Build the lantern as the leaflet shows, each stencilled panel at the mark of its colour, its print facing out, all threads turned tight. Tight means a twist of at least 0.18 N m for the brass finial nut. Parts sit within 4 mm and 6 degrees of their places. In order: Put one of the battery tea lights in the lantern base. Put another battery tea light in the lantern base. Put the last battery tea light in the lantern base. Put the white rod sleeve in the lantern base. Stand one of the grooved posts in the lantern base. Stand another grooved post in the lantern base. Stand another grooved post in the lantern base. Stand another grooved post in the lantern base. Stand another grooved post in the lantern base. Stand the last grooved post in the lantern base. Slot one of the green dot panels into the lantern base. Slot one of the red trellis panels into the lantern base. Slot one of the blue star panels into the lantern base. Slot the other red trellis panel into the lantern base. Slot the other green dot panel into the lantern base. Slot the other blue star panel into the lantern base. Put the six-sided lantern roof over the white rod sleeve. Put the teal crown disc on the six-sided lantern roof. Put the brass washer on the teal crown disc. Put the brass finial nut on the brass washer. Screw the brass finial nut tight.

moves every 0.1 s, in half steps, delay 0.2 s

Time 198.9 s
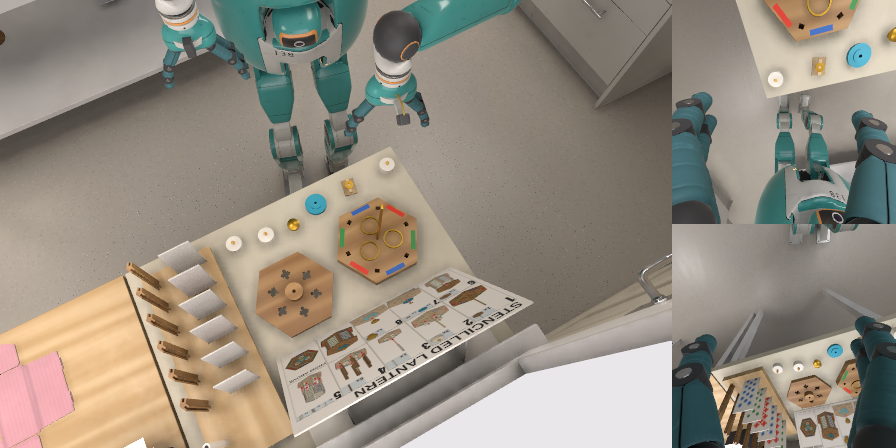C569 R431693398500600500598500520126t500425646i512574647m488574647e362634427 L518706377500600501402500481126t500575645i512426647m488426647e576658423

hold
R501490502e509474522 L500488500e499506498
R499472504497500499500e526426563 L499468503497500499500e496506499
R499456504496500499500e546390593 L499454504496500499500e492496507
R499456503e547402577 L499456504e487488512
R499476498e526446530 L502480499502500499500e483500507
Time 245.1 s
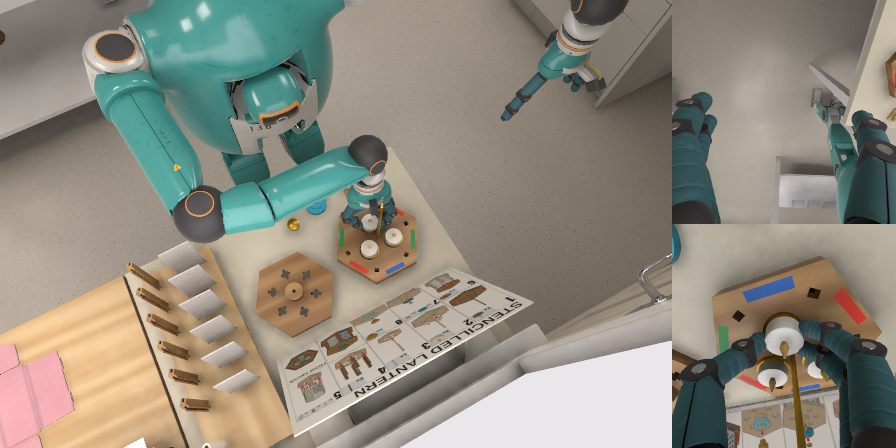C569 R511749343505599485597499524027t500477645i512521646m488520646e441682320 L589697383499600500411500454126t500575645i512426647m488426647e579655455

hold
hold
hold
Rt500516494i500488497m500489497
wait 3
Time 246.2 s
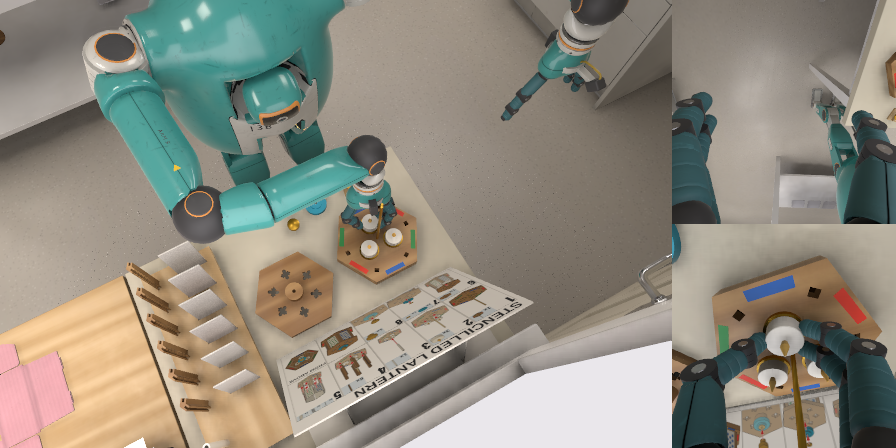C569 R511749343505599485597498524027t500477645i512522646m488520647e440682320 L590697383499600500411500454126t500575645i512426647m488426647e579655455

Rt500509497i500492498m500493498
R499502498t500502500i500499500m500499500
R499504498501500502500t500499500i500501500m500501500
Rt500498500i500503500m500503500
Rt500497500i500503500m500504500
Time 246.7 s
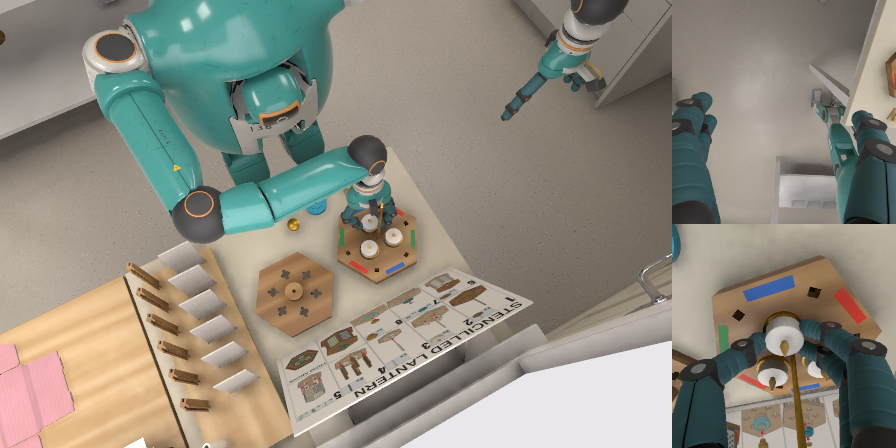C569 R511749343505599485597499524029t500476645i512523647m488521647e441682320 L590697383499600500411500454126t500575645i512426647m488426647e579655455

Rt500494500i500506500m500509500
Rt500494500i500507500
hold
Ri500503500
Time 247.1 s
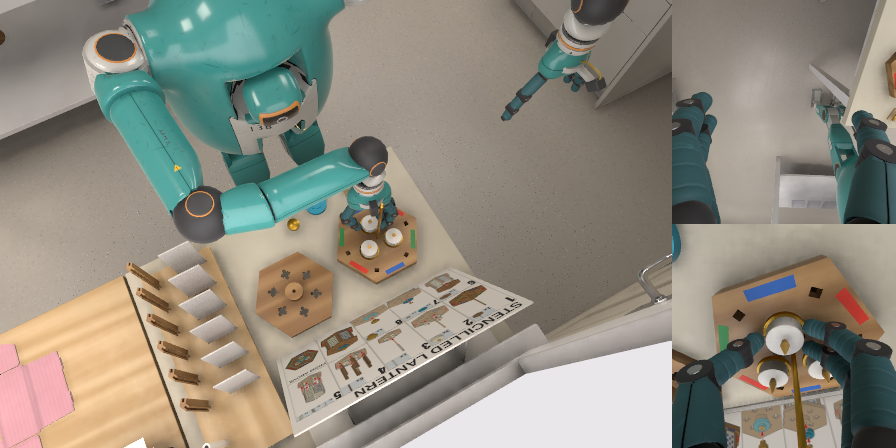C569 R511749343505599485597499524041t500470645i512528647m488528647e441682320 L590697383499600500411500454126t500575645i512426647m488426647e579655455

hold
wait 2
R500494500
R499480503
R498460507
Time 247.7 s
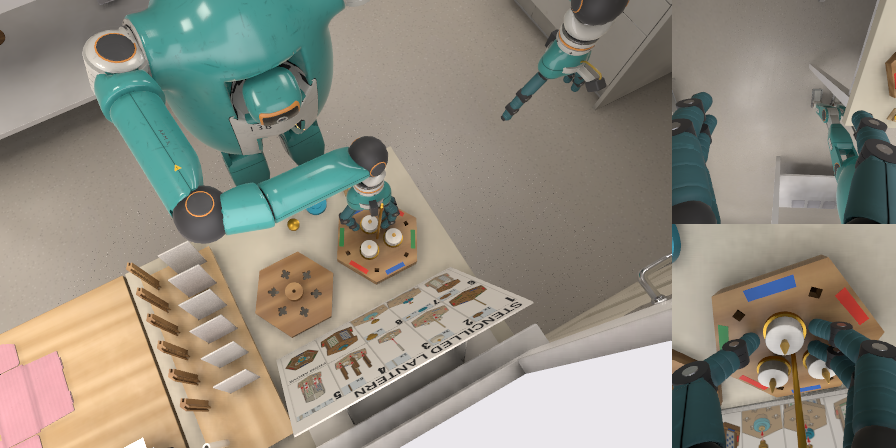C569 R511749343505599485597499524046t500468645i512531647m488531647e441682320 L590697383499600500411500454126t500575645i512426647m488426647e579655455

R495436510
R474426512
R440436510500502500500
R417454497500516500500
